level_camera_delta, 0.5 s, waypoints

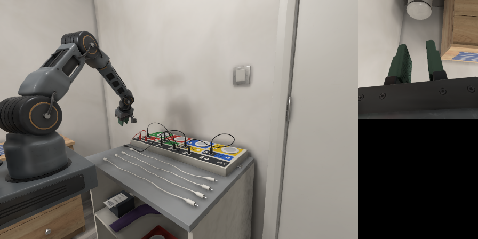R -357 193 1017, -34 82 46, -57 21 -80, 26. Base. Camera 1140, -1 18 98, 100 3 0

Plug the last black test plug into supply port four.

R490603505498509507500
